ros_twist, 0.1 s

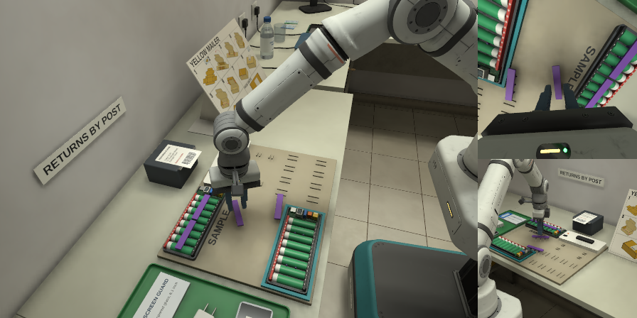R 664 181 807, 0 0 -100, 91 42 0, 24. Base. Camera 515 664 1408, 20 -72 -66, -97 -23 -5

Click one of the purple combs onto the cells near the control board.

twist: {linear: {x: -0.004, y: -0.006, z: -0.066}, angular: {x: 0.00, y: 0.00, z: 0.00}}
gripper: {position: 0.024}
cmd_vel: {linear: {x: 0.000, y: 0.000}, angular: {z: 0.00}}
